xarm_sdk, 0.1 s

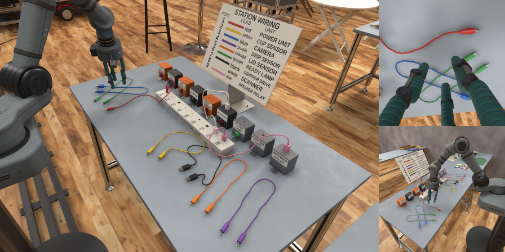R 511 302 115, 11 18 -98, -87 -45 -18, 45. Base. Camera 178 -742 694, 45 64 -62, 82 -57 0
arm.set_servo_cartesian([511.2, 302.4, 115.4, -169.7, 6.2, -61.6])
arm.set_gripper_position(301)
base.move(0.0, 0.0, 0.0)

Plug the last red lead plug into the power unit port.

arm.set_servo_cartesian([481.6, 294.3, 107.0, -179.4, 5.5, -58.3])
base.move(0.0, 0.1, 0.0)
